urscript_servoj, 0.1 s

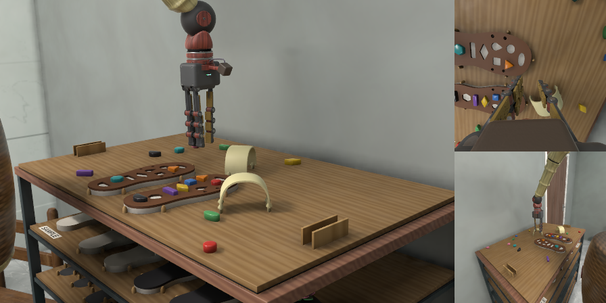R joints 24 20 49 69 0 41 -118, 587 -251 106, 0 0 -100, 100 6 0, 34. Torso joints 347. Base. Camera -279 -1153 369, 71 67 -24, 68 -73 -3
servoj([0.4252, 0.3536, 0.8578, 1.2041, 0.0018, 0.7236, -2.0609])
rq_move(189)
set_torso([0.347])
set_base([0.000, 0.000, 0.0000])

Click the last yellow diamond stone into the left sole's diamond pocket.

servoj([0.4364, 0.4896, 0.7669, 1.0602, 0.0026, 0.8187, -2.2111])
set_base([0.000, 0.000, 0.0001])
